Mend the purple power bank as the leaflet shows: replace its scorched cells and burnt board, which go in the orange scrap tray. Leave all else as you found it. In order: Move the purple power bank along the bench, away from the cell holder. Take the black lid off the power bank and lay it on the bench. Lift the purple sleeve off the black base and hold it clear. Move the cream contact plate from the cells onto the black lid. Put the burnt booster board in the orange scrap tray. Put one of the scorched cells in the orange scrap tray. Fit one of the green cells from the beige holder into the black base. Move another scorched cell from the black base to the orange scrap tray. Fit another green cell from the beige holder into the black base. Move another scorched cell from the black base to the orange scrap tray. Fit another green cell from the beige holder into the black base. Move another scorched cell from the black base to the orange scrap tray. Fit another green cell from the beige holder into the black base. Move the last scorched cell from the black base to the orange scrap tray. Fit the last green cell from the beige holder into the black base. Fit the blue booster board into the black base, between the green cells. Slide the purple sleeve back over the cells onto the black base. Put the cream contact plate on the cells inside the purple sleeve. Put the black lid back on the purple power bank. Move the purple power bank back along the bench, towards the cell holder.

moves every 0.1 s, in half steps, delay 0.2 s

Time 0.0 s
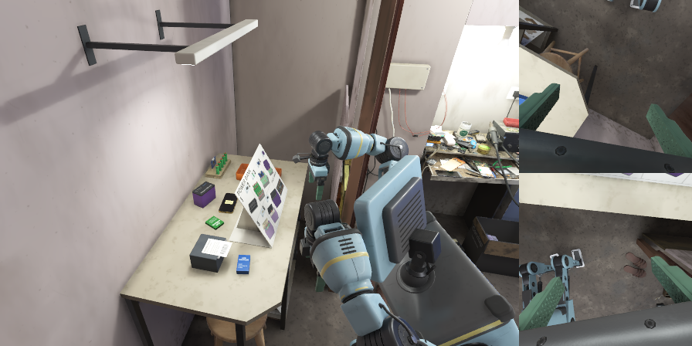C533 R555684504500600499489501599110e629647517 L537681397501600500511500401110e562651329

hold
R500496500 L500496500
R500488500e495502513 L500488500e493502504
R503476500e494496520 L503476500e490498504
R501466501e495484518 L501466501e493486507
R500456500e494476514 L501456501e497478508
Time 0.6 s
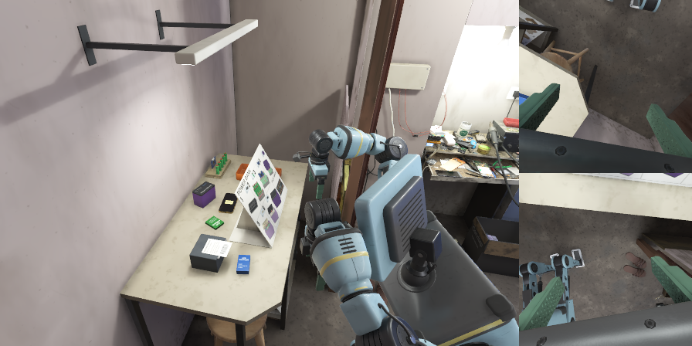C533 R555681504500600499489501599110e628646519 L537678397500600500511500401110e561651329

R500450500e494472511 L500448500e500472511
R500452500500500500500e494468508 L500450500499500501500e503468509
R500458500e498468507 L500458500e501468504
R500456500e497466506 L500456500e501466504
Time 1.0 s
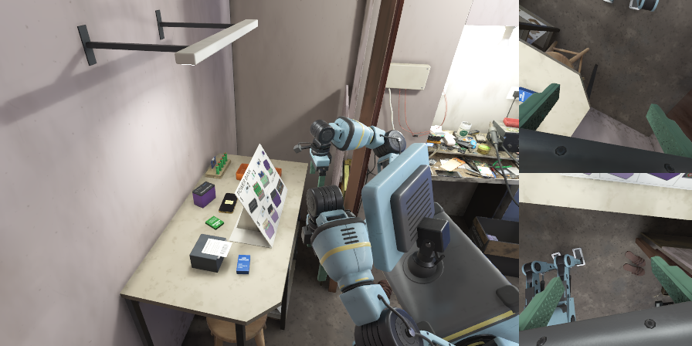C533 R555671504500600499489501599110e626640521 L538667397500600500511500401110e561645332

R500456500e497466506 L500458500e503466503
R500458500e498466504 L500458500e503466503
R500458500e500464503 L500456500501500501500e504464504
R500462500499500501500e500466503 L500460500e504464502
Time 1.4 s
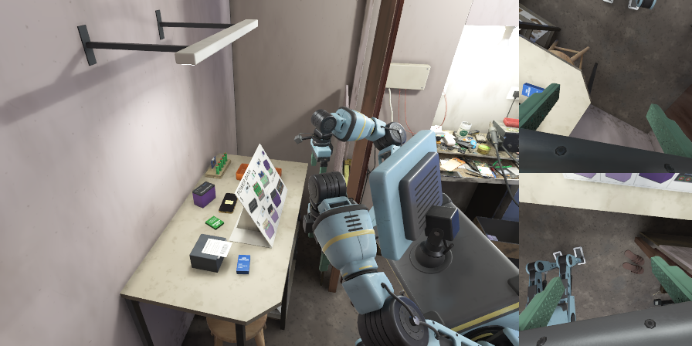C533 R555661504500600499489500599110e625632522 L538657397500600500511500401110e562637333

R500460500e500466503 L500462500e506464503
R500458500e497466503 L500460500e507462504
R500464500e498466504 L500462500e506462503
R500462500e498464504 L500462500e506460503
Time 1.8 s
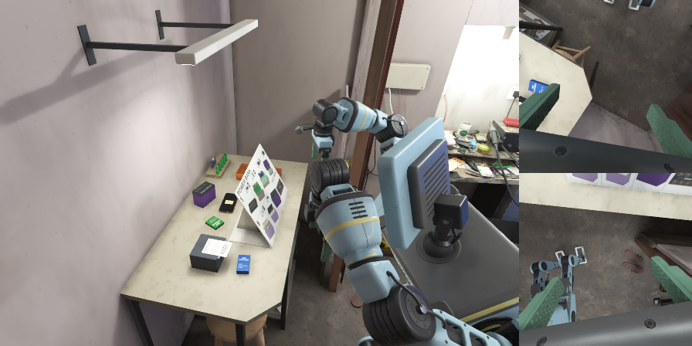C533 R555652504499600499489501599110e625624523 L538648397499600500511501401110e563629334

R500458500e498462504 L500460500e507458504
R500458500e498460504 L500458500e508458506
R500460500e498460504 L500460500e507458504
R499464499e498460504 L500464500e508460503
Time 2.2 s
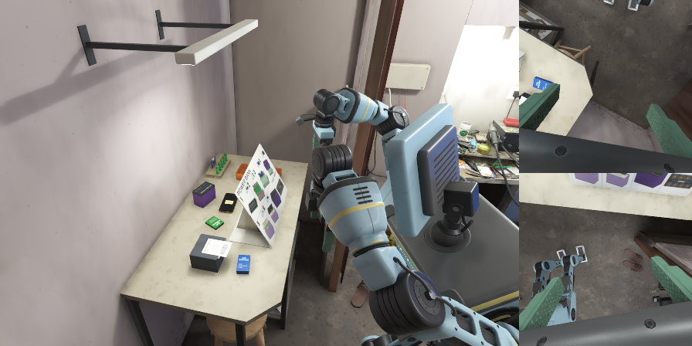C533 R555643504499600499489501599110e625616524 L538639397499600500511500401110e565620334

R499472499e497464506 L497472500e506466500
R497484500501500499500e496476507 L497484500500500497500e503476500
Re493490507 L497496500
R497502500 L497502500
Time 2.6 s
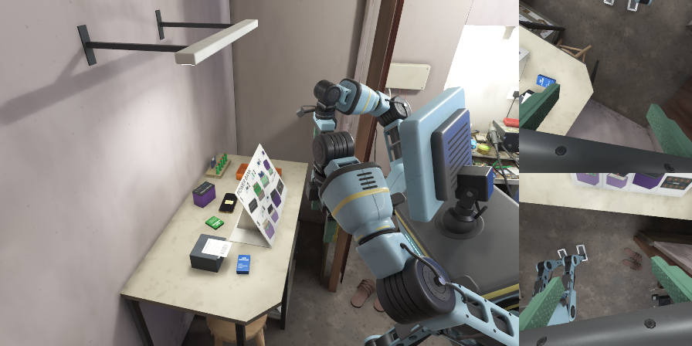C533 R555637504500600499489501599110e624608525 L538633397500600500511500401110e566613335

hold
hold
hold
L500500500
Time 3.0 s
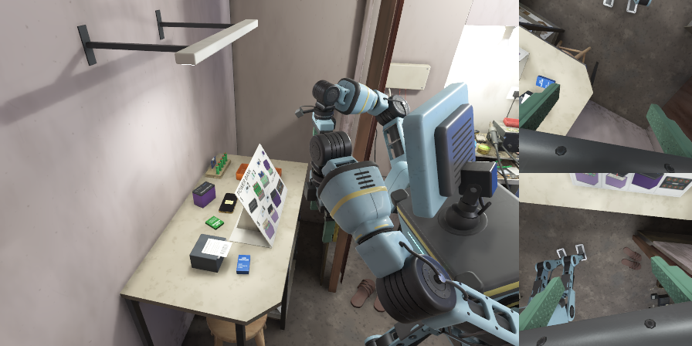C533 R555637504500600500489500599110e624608525 L537633397501600500511500401110e566612334

R500500500 L500502500
R500502500e500492503 L499502499e499496496
Re503482506 Le500488494
R500500500e503476509 L500500500e503482492
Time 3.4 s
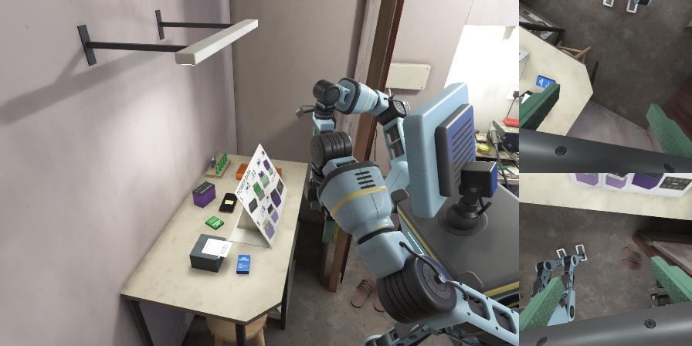C533 R555637504500600500489500599110e624608526 L537634397501600500511500401110e566612334

Re503474509 Le503482492
Re504472507 Le507478493
R500500500e504472507 L499500501e509478495
R500498500e504474504 L500498500e511480497
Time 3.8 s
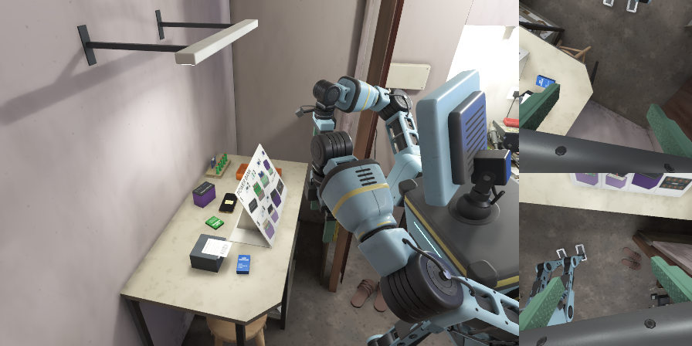C533 R555637504500600500489500599110e625602527 L537634397500600500511500401110e567608332

R500498500e504478504 L500498500e510484499
R500498500e503488503 L501498499e506492500
R500498500 L500498500
L500502500
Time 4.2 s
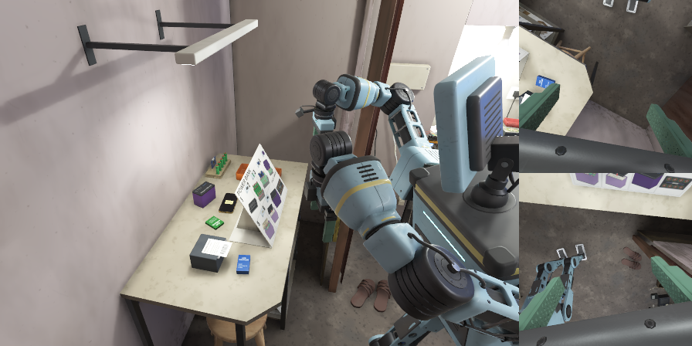C533 R555637504500600500489500599110e626597528 L537633397501600500511500401110e569604332

hold
hold
hold
B500499501
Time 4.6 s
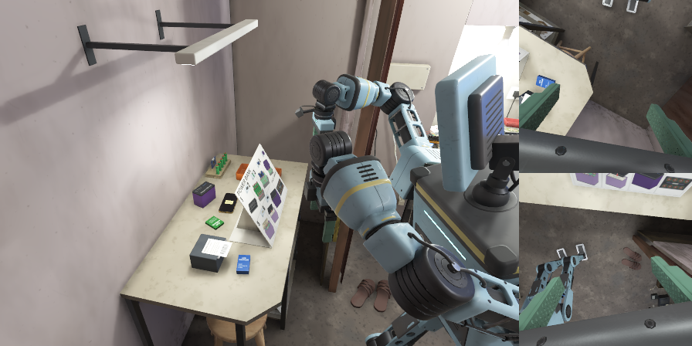C533 R555637504500600500489500599110e626598528 L537633397501600500511500401110e569605332

B501495507
B502488515
B504480523
B505475530
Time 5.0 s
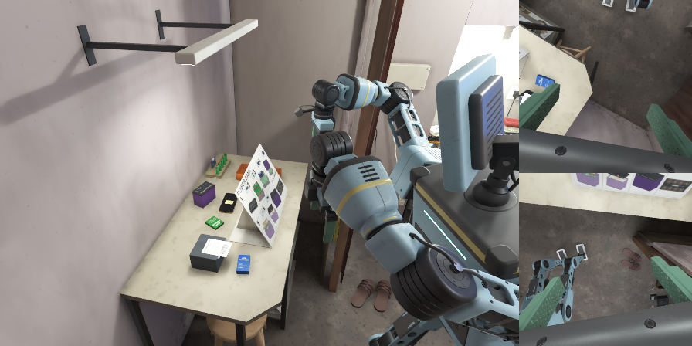C533 R552637503500600500487500599110e622598530 L537633396501600501513501401110e569605333

B506471536
B507468538
B507467539
B507468539
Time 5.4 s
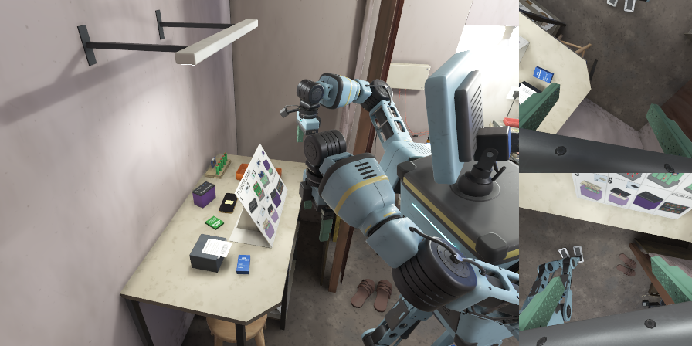C533 R537637506500600500477500597110e604598539 L533633398501600500523500403110e572605337

B506471536
B505476530
B504481524
B502487516
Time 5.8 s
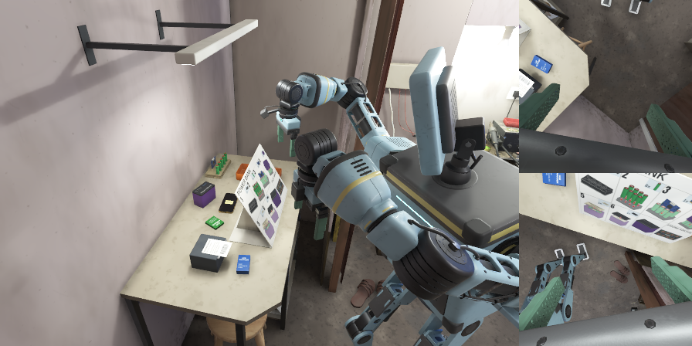C533 R520637506500600500466500594110e584598546 L528633398501600500534500406110e575605342

B501493508
hold
B500496501
B500492502
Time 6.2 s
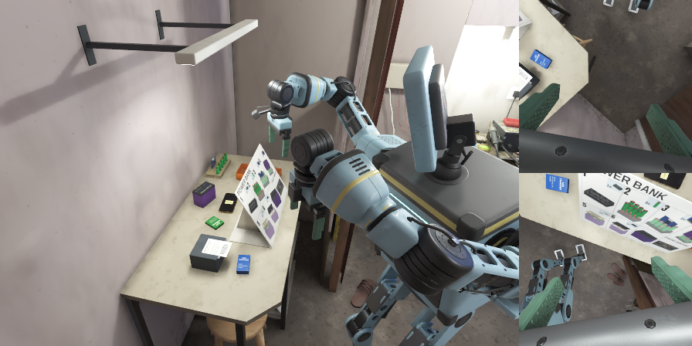C533 R516637505500600500463500593110e578598548 L527633398501600500537500407110e575605343

B500487504
B499483505
B499479506
B499476506
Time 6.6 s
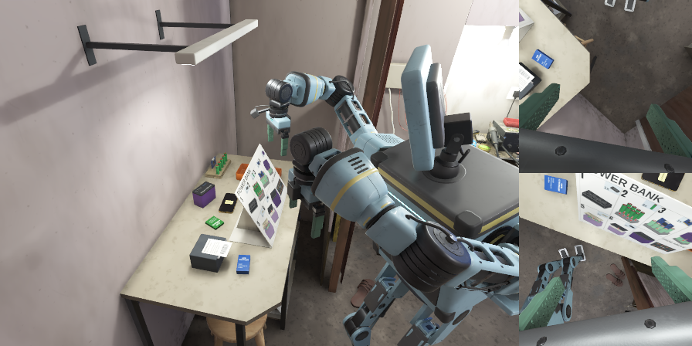C533 R513637509500600500462500593110e575598552 L526633402500600501538500407110e574605348

B499473507
B499470508
B500468509
B500467509
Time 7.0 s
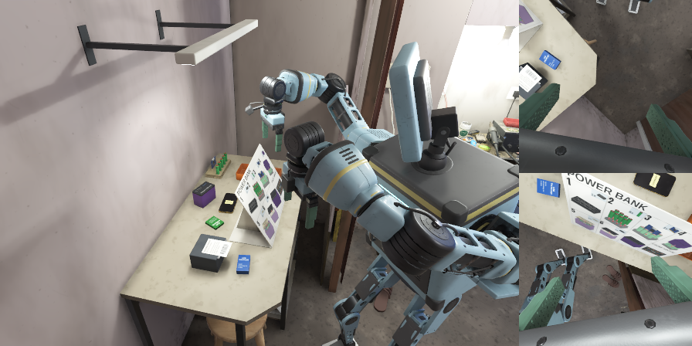C533 R508637517500600500460500592110e569598562 L523633410500600501540500408110e572605357

B499465509
B499464510
B499463510
B499462510
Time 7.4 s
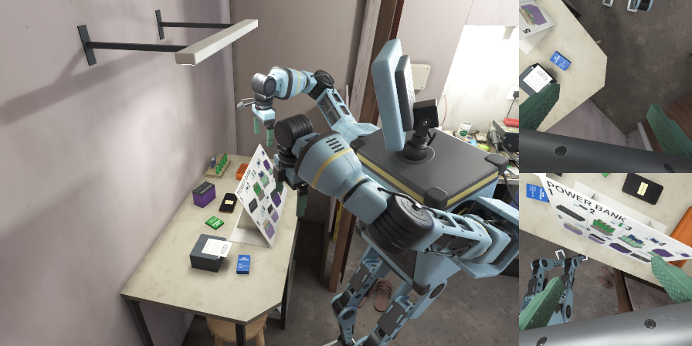C533 R500637528500600500458500591110e559598574 L518633422500600501542500409110e569605370

B499463510
B499464510
B499465510
B499466509
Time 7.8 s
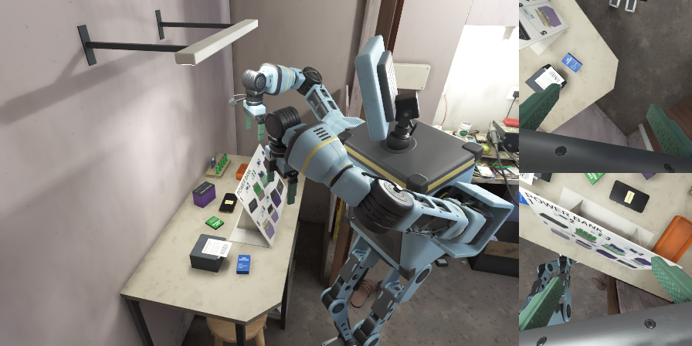C533 R491637540500600500455500589110e549598588 L512633434500600500545500411110e565605384

B499468509
B499470508
B500472507
B500476506
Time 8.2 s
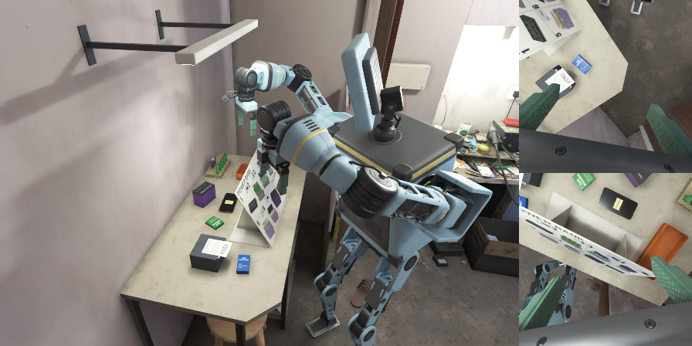C533 R483637549500600500453500588110e539598599 L507633444500600500548500412110e561604395

B499479506
B499483505
B500487504
B500491503
